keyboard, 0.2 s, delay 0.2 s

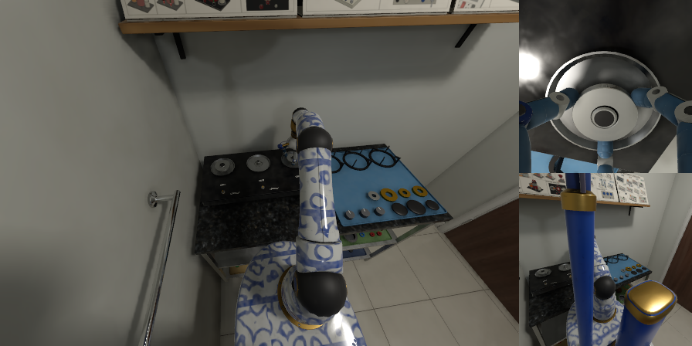R 181 662 673, 1 100 0, 8 -1 100, 61, tips 0 -39 146, 33 19 146, -33 19 146. Base. Camera 761, 0 76 65, 100 0 0

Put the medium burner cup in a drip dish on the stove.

> r1 s1 z10 thumb 0 -5 0 index 4 2 0 middle -5 3 0
